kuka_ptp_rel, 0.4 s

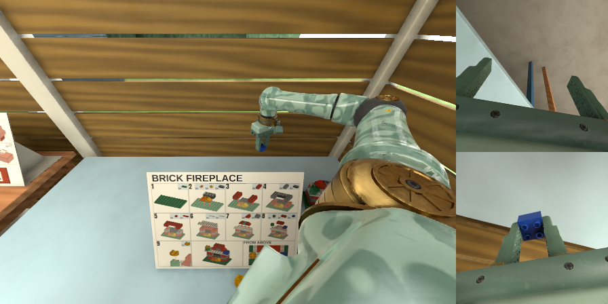R joints 102 91 -98 96 120 -99 53, 400 -559 894, 1 0 -100, 31 95 1, 31. L joints 106 73 -78 137 147 -125 109, 351 290 1009, 0 0 -100, 0 100 0, 110. Torso joints 261. Base. Head -48 40. Camera 155 -63 1308, 51 -57 -64, -74 -67 0

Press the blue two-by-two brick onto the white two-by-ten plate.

R: PTP_REL {A1 -1.64, A2 3.51, A3 1.46, A4 -8.10, A5 1.40, A6 0.46, A7 6.02}
R: GRIP(0.0)
